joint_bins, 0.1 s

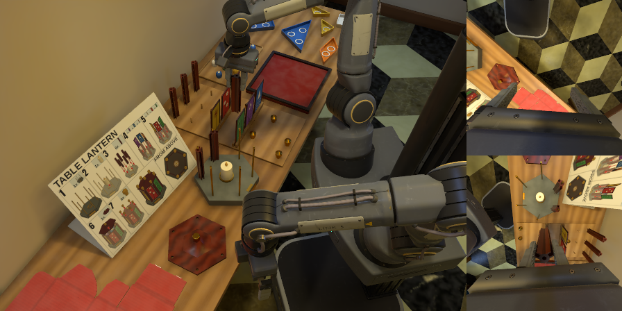R joints -7 0 -13 103 -21 75 120, 368 -325 1144, 1 0 -100, 86 -51 1, 31. L joints -10 15 -2 96 -20 73 15, 435 222 1124, 0 0 -100, 0 100 0, 110. Torso joints 575. Base. Camera 556 573 1987, -12 -60 -79, -98 20 0

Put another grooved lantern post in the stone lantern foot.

126 129 130 134 127 123 144 50 128 128 128 128 128 128 128 255 128 128 128 128
